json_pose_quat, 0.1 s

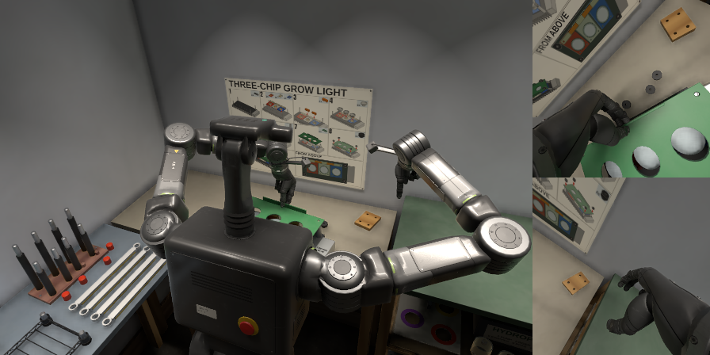R 539 -295 233, 0 0 -100, 100 -3 0, 66, tips 15 6 124, 24 87 126, 6 87 126, -10 40 66, -21 39 60. L 495 80 115, -43 6 -90, -90 9 43, 2, tips 15 -36 124, 24 -52 126, 6 -54 125, -10 -43 56, -22 -42 51. Base. Camera -460 -323 896, 76 37 -54, 39 -92 -7
{"right": {"position": [0.539, -0.295, 0.233], "rotation": [0.001, -0.716, -0.698, 0.000], "gripper": 0.066, "thumb": [0.015, 0.006, 0.124], "index": [0.024, 0.087, 0.126], "middle": [0.006, 0.087, 0.126], "ring": [-0.010, 0.040, 0.066], "little": [-0.021, 0.039, 0.060]}, "left": {"position": [0.495, 0.080, 0.115], "rotation": [0.143, 0.653, -0.724, -0.171], "gripper": 0.002, "thumb": [0.015, -0.036, 0.124], "index": [0.024, -0.052, 0.126], "middle": [0.006, -0.054, 0.125], "ring": [-0.010, -0.043, 0.056], "little": [-0.022, -0.042, 0.051]}, "base": [0.000, 0.000, 0.000]}

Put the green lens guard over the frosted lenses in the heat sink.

{"right": {"rotation": [0.000, -0.716, -0.698, 0.001], "ring": [-0.010, 0.040, 0.065]}, "left": {"position": [0.495, 0.080, 0.112], "rotation": [0.144, 0.652, -0.724, -0.172], "gripper": 0.000, "thumb": [0.017, -0.054, 0.118], "index": [0.021, -0.042, 0.122], "middle": [0.006, -0.049, 0.123], "little": [-0.021, -0.042, 0.051]}}
